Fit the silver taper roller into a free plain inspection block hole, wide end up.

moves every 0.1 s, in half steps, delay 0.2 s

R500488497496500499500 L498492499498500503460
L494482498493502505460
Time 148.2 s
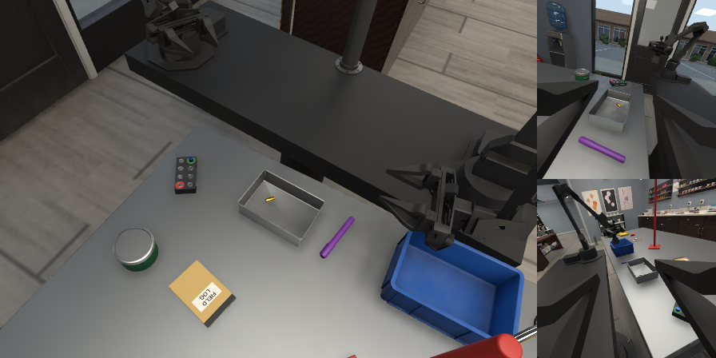C555 R470614415568508428428493431066 L557628339410509543544507590066

L487466500487506510460
L469458501474516513486
L448462502463532511500
L436474503447544509500
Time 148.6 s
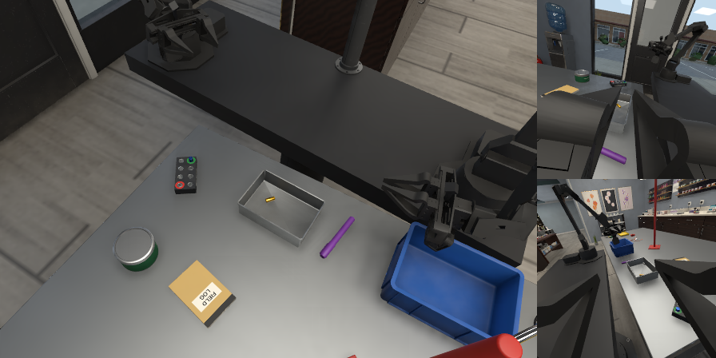C555 R470614415568508428428493431066 L556626339411509544545509589013

L438488502434550506500
L446492501424552506500
L452492500420554508500
L454492497417554508500
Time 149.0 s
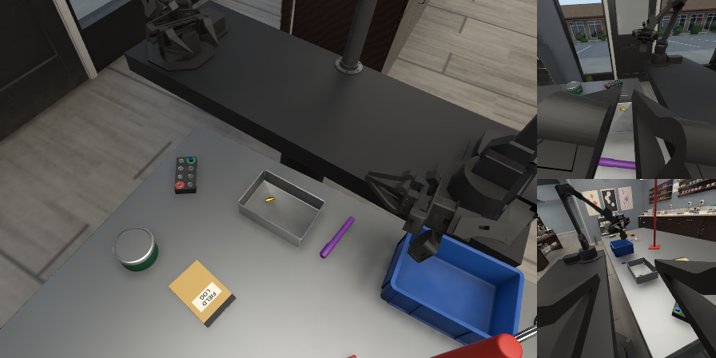C555 R470614415568508428428493431066 L547624340422521559563533571013

L455494495417554508500
L455494495416554510500
L454494494417556511500
L451492494419556512500
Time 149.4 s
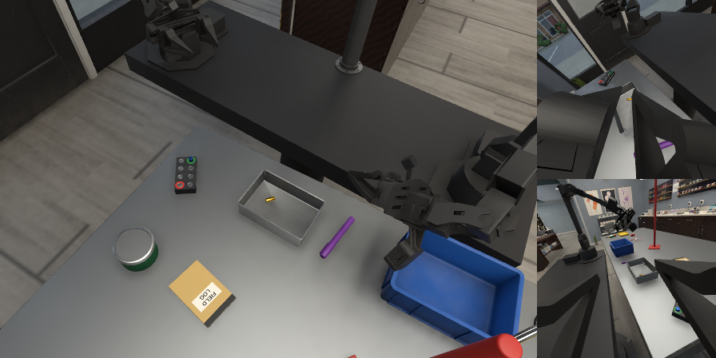C555 R470614415568508428428493431066 L541625340440547565577557529013

L449492493419556512500
L448492492419556512500
L447490493419556512500
L445492492419558512500
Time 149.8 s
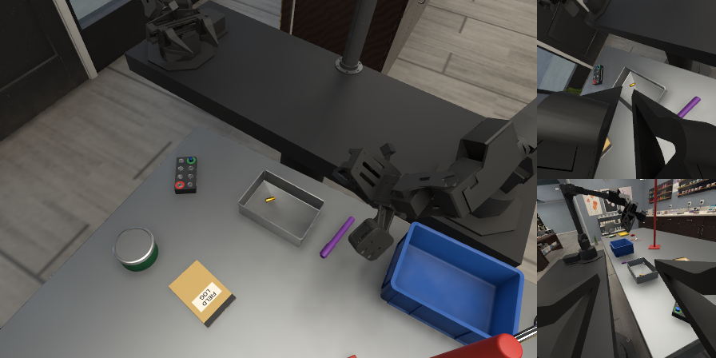C555 R470614415568508428428493431066 L535626340457571555575562478013

L446494491420558511500
L447498489423560507500
L449504487424560506500
L453512488425562502500
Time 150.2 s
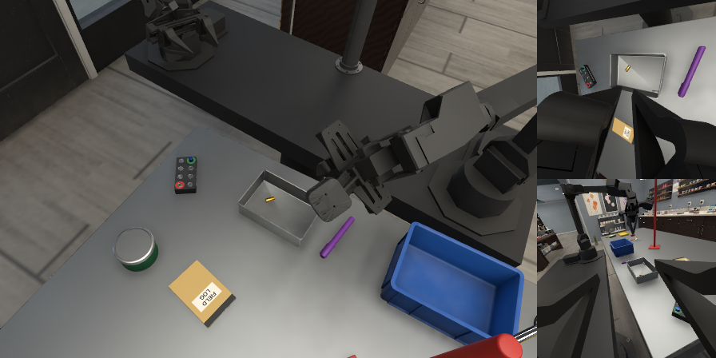C555 R470614415568508428428493431066 L528628339469589533558545432013

L460518489426562497500
L470526489428562491500
L480534489429564487500
L487536490431564484500
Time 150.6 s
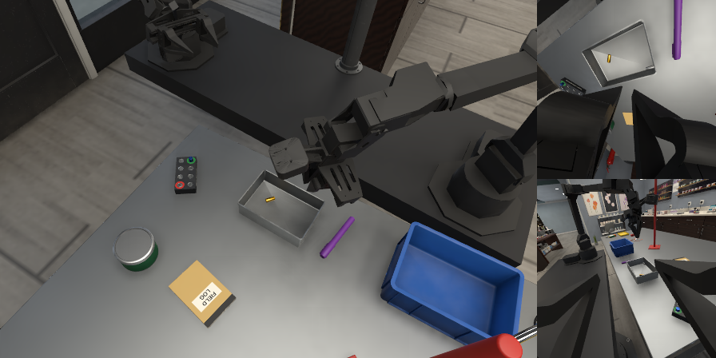C555 R470614415568508428428493431066 L522633338478597504530511405013

L493540492432566479500
L498542493435566476500
L498540493437568473500
L498550493446560472500
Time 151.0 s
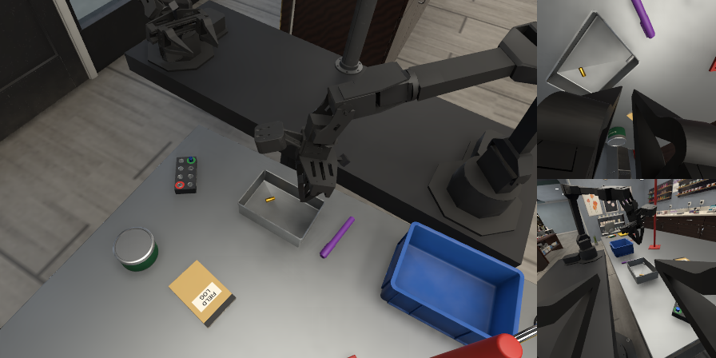C555 R470614415568508428428493431066 L521640336484595474494473404013

L499566494460548470500
L498570496474532474500
L494558498485518480500
L491536498
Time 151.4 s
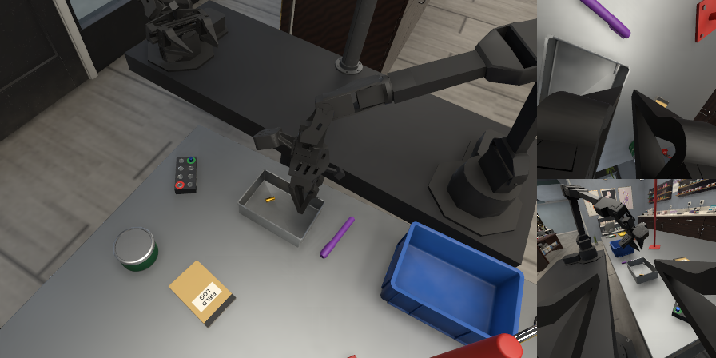C555 R470614415568508428428493431066 L521648336487588455463453420013

L490516500
L489498501
hold
hold
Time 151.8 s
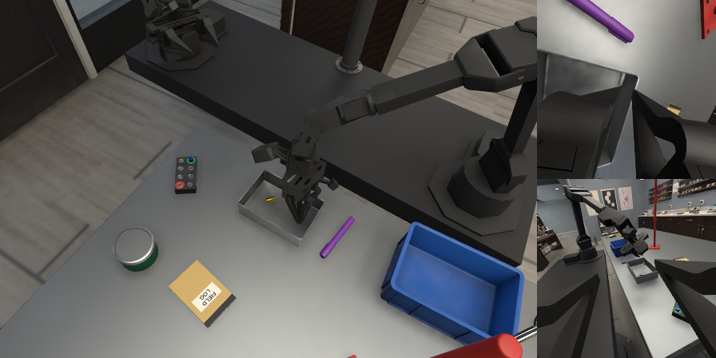C555 R470614415568508428428493431066 L521658335493586450453453425013

L491494498
L496504492498500503500
L500520484495500503500
L503534480492500504500
L501538480492502504500
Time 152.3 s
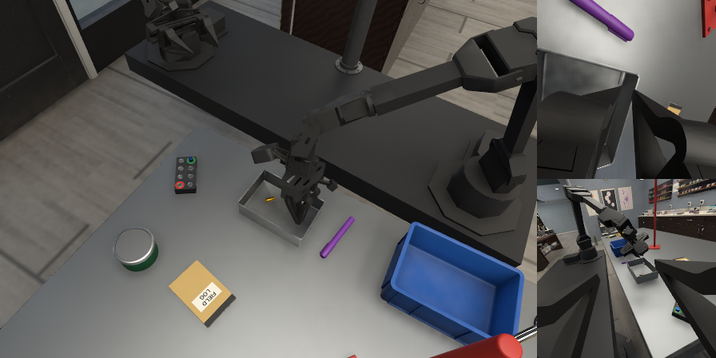C555 R470614415568508428428493431066 L520658335492586450452453426013

L498536483493502505500
L497528488
L496520489498500503500
L497512490
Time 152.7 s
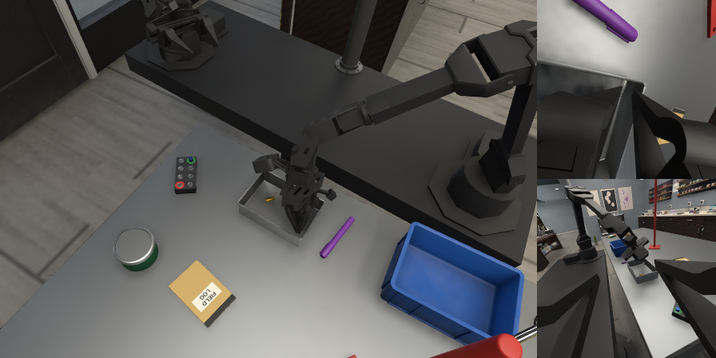C555 R470614415568508428428493431066 L521665333491584447452450428013

hold
hold
hold
L497492495
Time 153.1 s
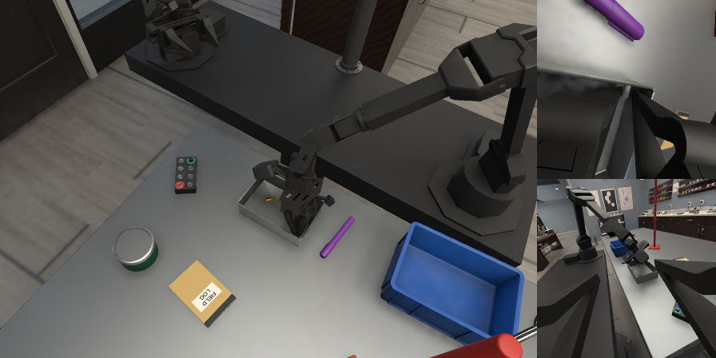C555 R470614415568508428428493431066 L521669332491584447452449428013

L492492494
L488492493500500503500
L484492488
L481492485
L480494487
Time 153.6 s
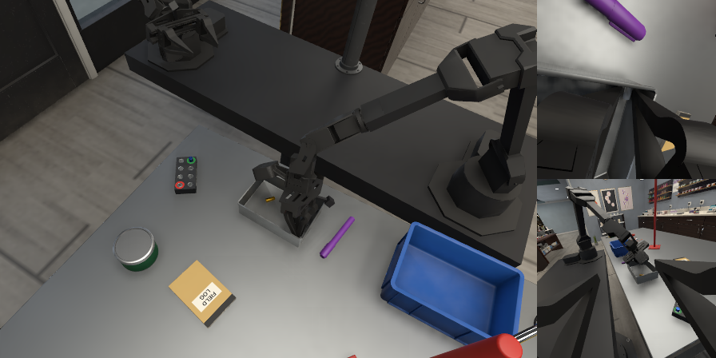C555 R470614415568508428428493431066 L521670332491584447452449428013

L483496489
L489500494499500504500
L495498493500498503500
L494496495503498500500
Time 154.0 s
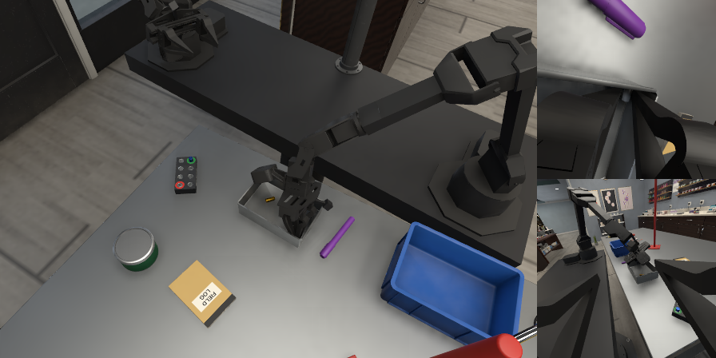C555 R470614415568508428428493431066 L520671331491584447451450428013

L494494498510498497500
L496494499516498492500
L498494503522498489500
L499496507527498486500
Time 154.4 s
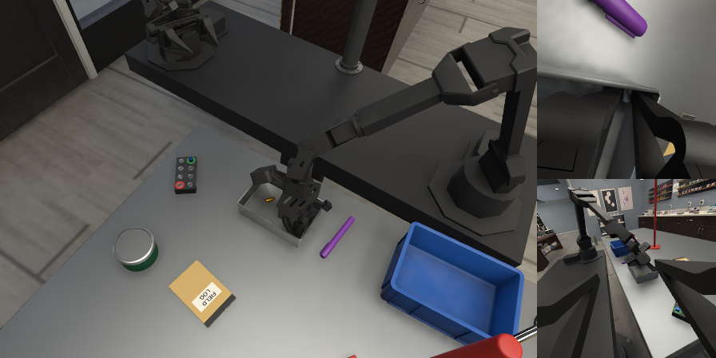C555 R470614415568508428428493431066 L520671331492585448451451428013

L501496511530498485500
L501496511530496485500
L500496510528496487500
L498496509523498490500
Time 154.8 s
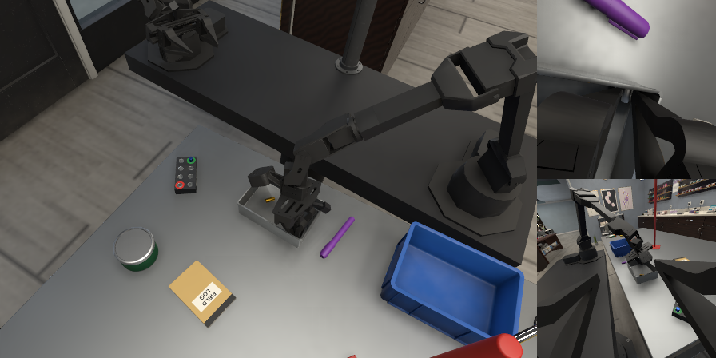C555 R470614415568508428428493431066 L521672331500591459447466423013

L497494508518498494500
L493492505511498496500
hold
L492492501
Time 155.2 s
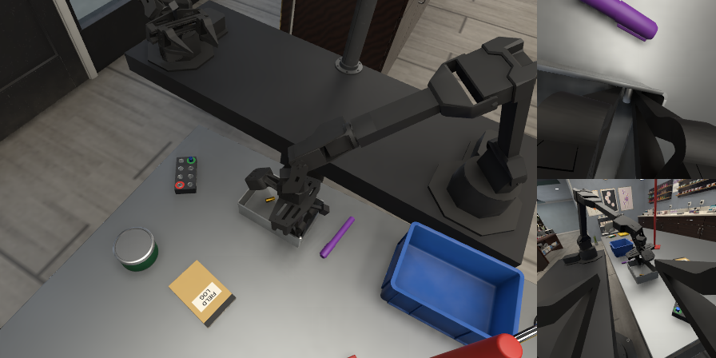C555 R470614415568508428428493431066 L522672333508596472445480419013

hold
hold
L492492501500500503487
hold
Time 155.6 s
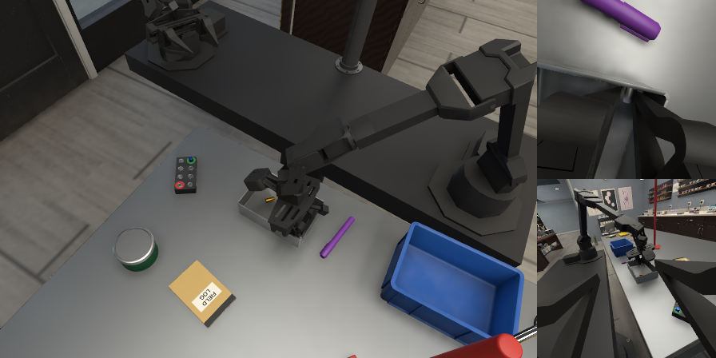C555 R470614415568508428428493431066 L522672333510596474446483418013

hold
hold
L489460507500502510500
L489430514499500517500
L490402515500480526500
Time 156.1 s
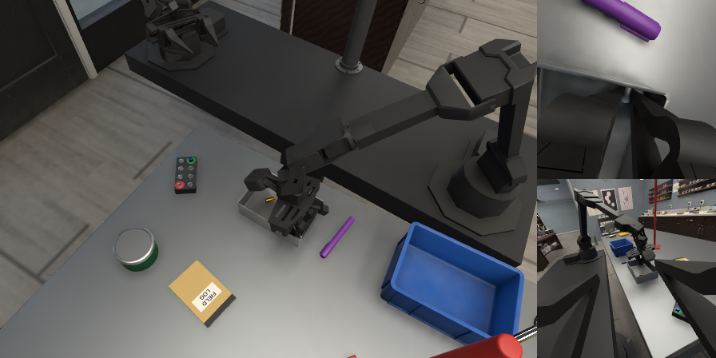C555 R470614415568508428428493431066 L522673333510596474446483418008

L489386514503454535500
L484394508507432539500
L475410503509418540500
L462432493511412537500
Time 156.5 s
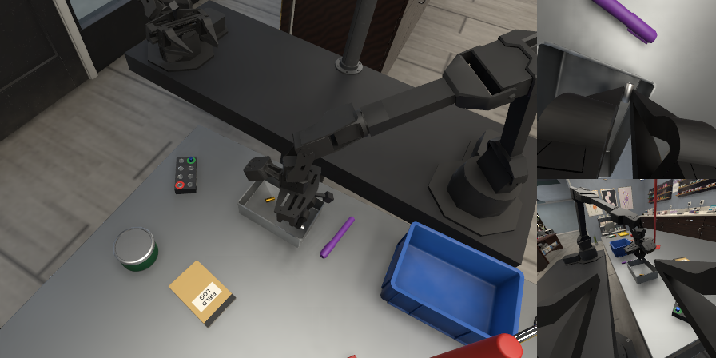C555 R470614415568508428428493431066 L522662335503597476460479411008

L449446487513408536500
L443456485515408532500
L441468481518408529500
L441476481519408528500
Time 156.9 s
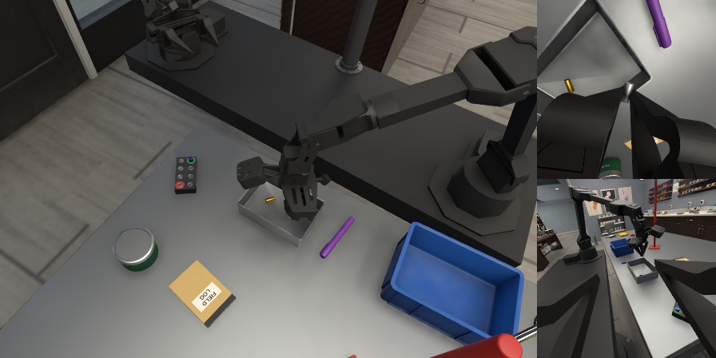C555 R470614415568508428428493431066 L517655335497598482512482402008

L439478480520406526500
L438478479520406523500
L437480480521406522500
L437480480522408520500
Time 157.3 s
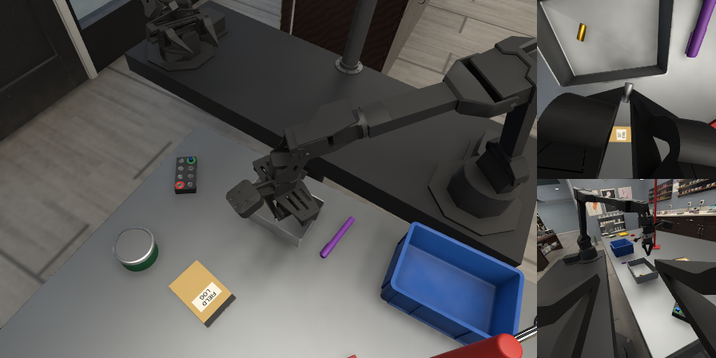C555 R470614415568508428428493431066 L510655333493599489562496421008

L435482479524408521500
L435484479525408520500
L436488477525408517500
L438498479527408514500
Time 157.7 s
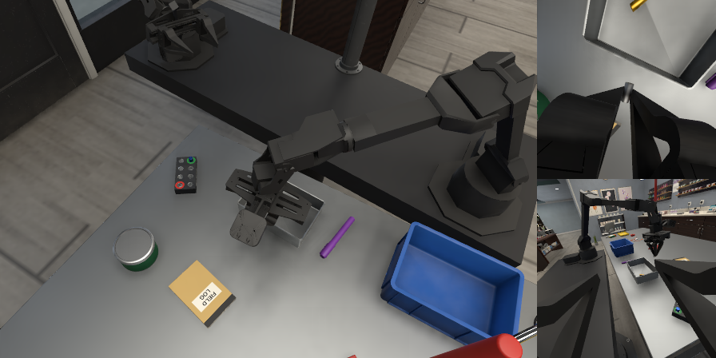C555 R470614415568508428428493431066 L501655331488599497593510464008

L444506481528408510500
L453518486530410504500
L465526490528414500500
L475540493525428494500
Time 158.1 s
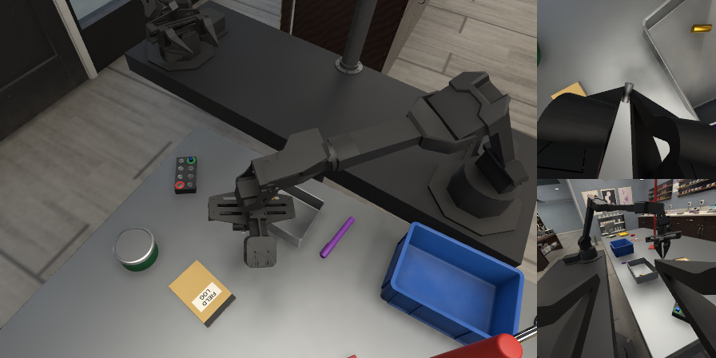C555 R470614415569508428428493431066 L493659329484599504597515518008

L482548496521448493500
L487544497512470494500
L488530496
L489514494502494501500
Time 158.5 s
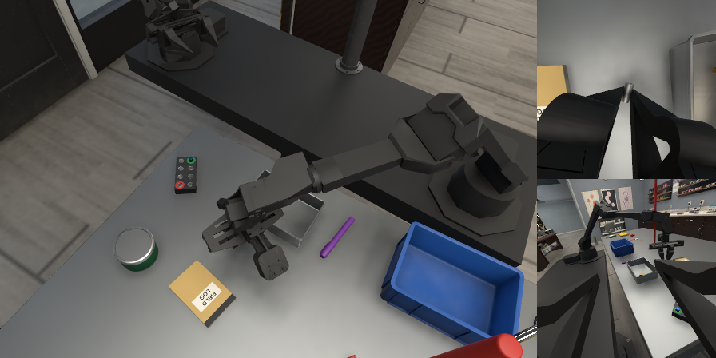C555 R470614415568508428428493431066 L490669328487598512583504555008

L488504493
hold
hold
L489488494499498504500
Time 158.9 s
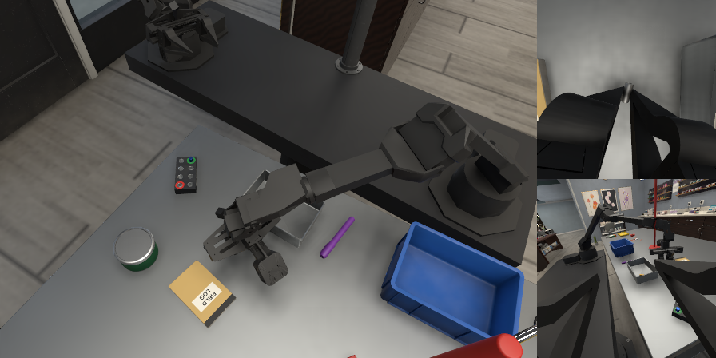C555 R470614415568508428428493431066 L491674329490599514582500558008

hold
hold
L490470497498500506500
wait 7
R500490497497500500468 L490470497499500507514
hold
hold
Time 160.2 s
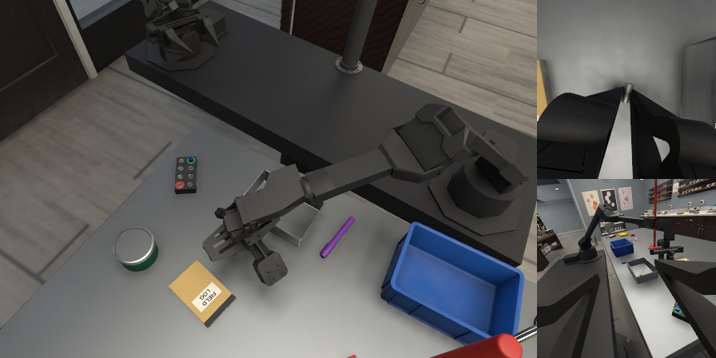C555 R470614415569508428428493431066 L490674328490599514582500558008

hold
hold
R503494487501498498500
R508502468507494498500
R515512443518488499500 L491452495498498509500
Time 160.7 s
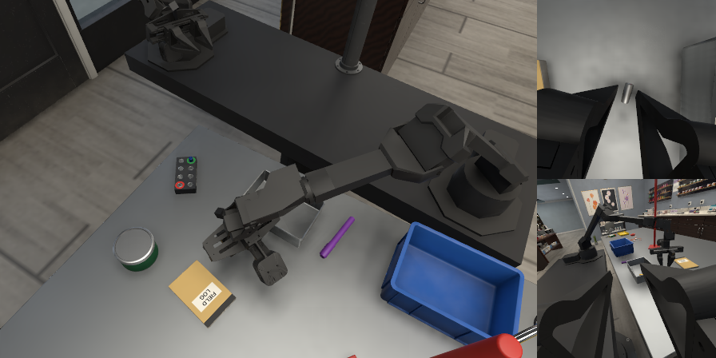C555 R470614415568508428428493431034 L490674329490598514582500558022

R522522423529482502500 L492424491496498512500
R529530408537478509500 L499384492495498519500
R531538397542478515500 L505342494494498523500
R530542391542480521500 L524324501490496525500
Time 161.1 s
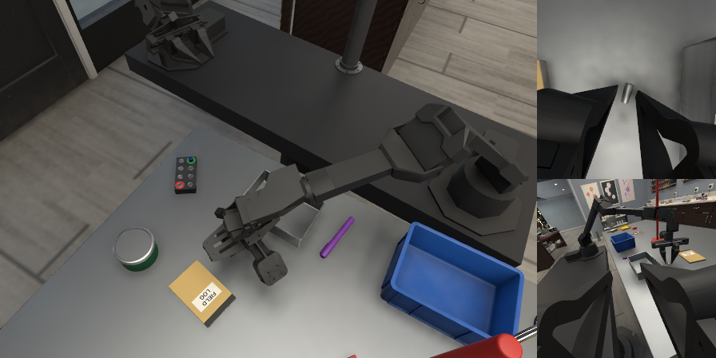C555 R471617408572516432431501428034 L490674329490598514582500558022

R530544388539482525500 L551328513486494524500
R531546384535486530500 L584348523481492524500
R532546380529490534500 L608372532478492521500
R533546375525494536500 L623394539478494521500
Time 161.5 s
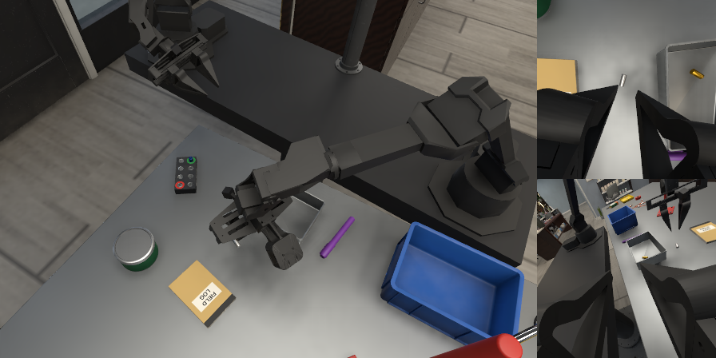C555 R475626392576538447438516423034 L494655329481598510580509559022

R532546372519500538500 L630410539477494523500
R531546371513506538500 L629418534479496527500
R529544370507510539500 L626424528479496529500
R529544370503516538500 L608436522483498528500
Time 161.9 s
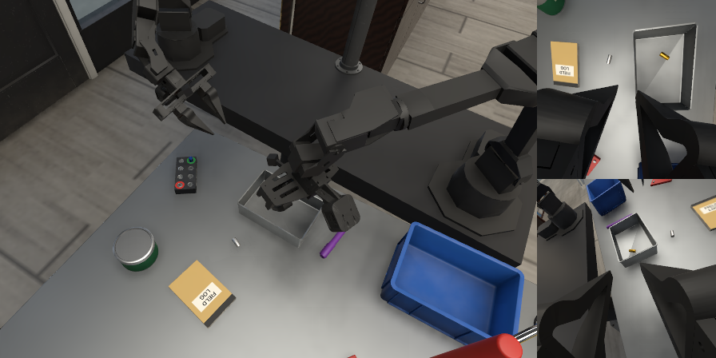C555 R480636374569560459437521425034 L513640334473596499576522561022

R528546372499520537500 L586448517487498523500
R527552376495522535500 L557462512492500517500
R529558380492520529500
R527564389490516523500
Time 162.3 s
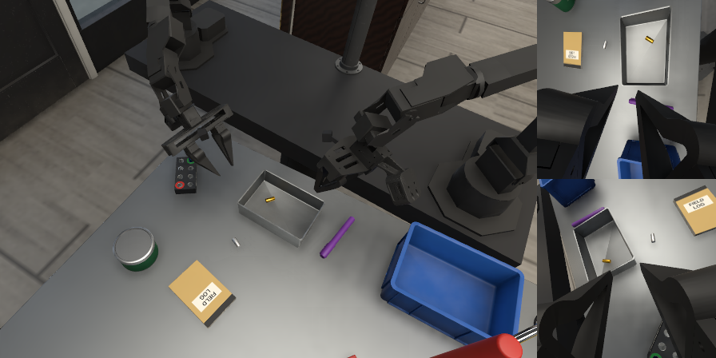C555 R484647355551576459427513433034 L531632337462592489571537560022

R526566400
R521556419
R517538437 L500482503
R512514456491500498500
